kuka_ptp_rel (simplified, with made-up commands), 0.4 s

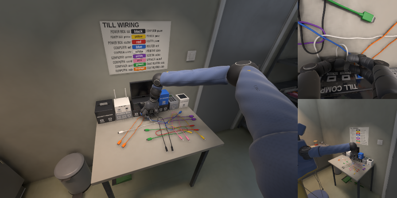R joints 97 42 -110 92 -61 3 50, 875 -251 834, 16 16 -97, -2 99 16, 7, tips 0 -17 159, 15 9 162, -15 15 160. Torso joints 657. Base. Head -17 32. Camera 143 -32 1493, 81 -24 -54, -29 -96 0

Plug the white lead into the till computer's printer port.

PTP_REL {A1 -0.35, A2 -0.97, A3 0.18, A4 -1.86, A5 0.57, A6 -0.55, A7 -0.94}
GRIP(0.0)
